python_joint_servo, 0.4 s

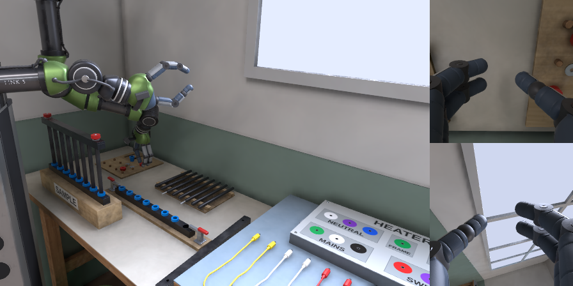R joints 0 -48 141 -1 -28 1, 404 -221 502, 97 0 25, -25 0 97, 30, tips 0 -24 146, 12 23 147, -12 23 147. L joints -2 -9 82 -35 -92 -60, 350 273 78, 0 -1 -100, -40 92 -1, 29, tips 0 24 145, 12 -23 147, -12 -23 147. Torso joints 831. Base. Camera 191 -1000 619, 34 88 -34, 94 -35 3
right.servo_j([-0.003, -0.840, 2.460, -0.011, -0.490, 0.012])
right.gripper.move(0.030)
right.move_thumb(0.000, -0.024, 0.146)
right.move_index(0.012, 0.023, 0.147)
right.move_middle(-0.012, 0.023, 0.147)
left.servo_j([-0.039, -0.151, 1.430, -0.612, -1.614, -1.044])
left.gripper.move(0.029)
left.move_thumb(0.000, 0.024, 0.145)
left.move_index(0.012, -0.023, 0.147)
left.move_middle(-0.012, -0.023, 0.147)
torso.move(0.831)
base.move(0.000, 0.000, 0.000)

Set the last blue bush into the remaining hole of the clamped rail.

right.servo_j([-0.003, -0.840, 2.460, -0.012, -0.490, 0.014])
left.servo_j([0.224, -0.107, 1.383, -0.595, -1.656, -0.981])
left.gripper.move(0.030)
